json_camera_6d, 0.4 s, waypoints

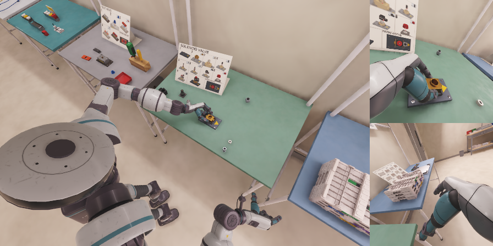R 398 410 868, 61 -18 78, 69 60 -40, 85, tips 21 -14 152, 21 129 153, 8 55 93. L 172 -42 1274, 69 67 27, -58 74 -35, 19, tips 22 -31 153, 23 -85 155, 9 -56 79. Base. Camera 1996, -9 -48 -87
{"right": {"position": [0.398, 0.410, 0.868], "rotation": [0.394, -0.778, -0.489, 0.692, 0.601, -0.400], "gripper": 0.085, "thumb": [0.021, -0.014, 0.152], "index": [0.021, 0.129, 0.153], "middle": [0.008, 0.055, 0.093]}, "left": {"position": [0.172, -0.042, 1.274], "rotation": [0.428, -0.087, -0.899, -0.578, 0.738, -0.347], "gripper": 0.019, "thumb": [0.022, -0.031, 0.153], "index": [0.023, -0.085, 0.155], "middle": [0.009, -0.056, 0.079]}, "base": [0.000, 0.000, 0.000]}

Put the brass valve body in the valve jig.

{"right": {"position": [0.397, 0.410, 0.868], "rotation": [0.393, -0.778, -0.489, 0.692, 0.601, -0.400], "gripper": 0.085, "thumb": [0.021, -0.014, 0.152], "index": [0.021, 0.129, 0.153], "middle": [0.008, 0.055, 0.093]}, "left": {"position": [0.172, -0.042, 1.273], "rotation": [0.429, -0.089, -0.899, -0.579, 0.737, -0.349], "gripper": 0.020, "thumb": [0.022, -0.030, 0.153], "index": [0.023, -0.086, 0.155], "middle": [0.009, -0.056, 0.079]}, "base": [0.000, 0.000, 0.000]}
